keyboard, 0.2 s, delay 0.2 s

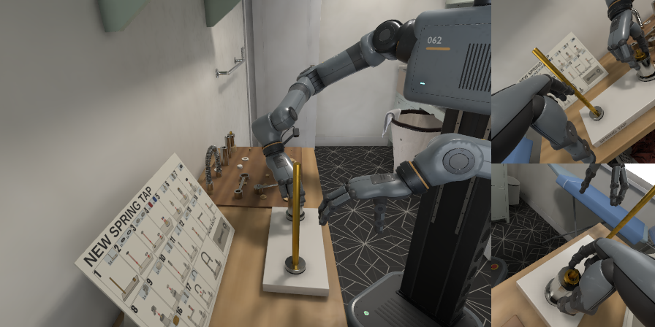R 116 468 751, 18 98 4, 20 0 -98, 36, tips 17 10 123, 27 82 125, 6 44 75, -13 40 66. L 201 385 513, -26 97 5, 94 26 -22, 96, tips 17 13 122, 29 -106 123, 6 -107 125, -18 -107 121. Base. Camera 570, -3 42 91, 100 6 0

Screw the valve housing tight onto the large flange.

R> r1 q5 x5 thumb 0 4 0 index -1 -5 0
